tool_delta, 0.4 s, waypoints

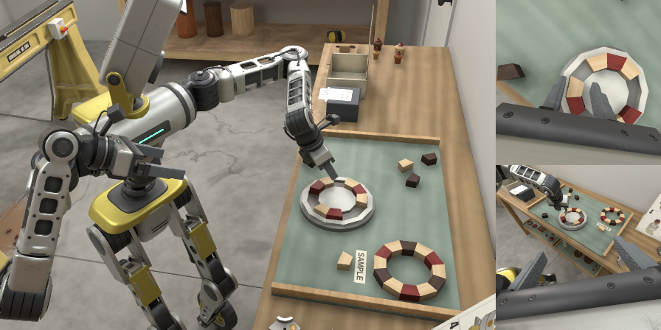R -202 562 718, 78 52 34, 50 -20 -84, 110. L 172 837 994, 42 90 13, 29 0 -96, 40. Base. Camera 925, -4 63 78, 100 7 0

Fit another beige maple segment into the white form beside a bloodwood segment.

R500500500 L651498562507504488500 B500500500
